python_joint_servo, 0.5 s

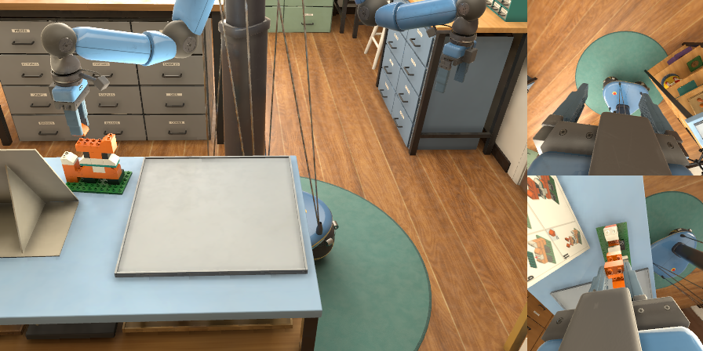R joints 91 23 87 0 -110 45, 69 -703 1035, 0 0 -100, -69 72 0, 30. L joints 0 21 92 0 -113 0, 551 217 1046, 0 0 -100, 0 -100 0, 94. Torso joints 833. Base. Camera 1158 -1092 1698, -58 55 -60, 67 74 2
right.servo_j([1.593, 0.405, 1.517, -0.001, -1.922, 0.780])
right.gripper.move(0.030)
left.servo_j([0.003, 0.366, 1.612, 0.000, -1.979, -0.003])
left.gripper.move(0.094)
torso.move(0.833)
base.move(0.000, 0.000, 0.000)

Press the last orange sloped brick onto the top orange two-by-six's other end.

right.servo_j([1.591, 0.389, 1.471, -0.001, -1.860, 0.791])
right.gripper.move(0.000)
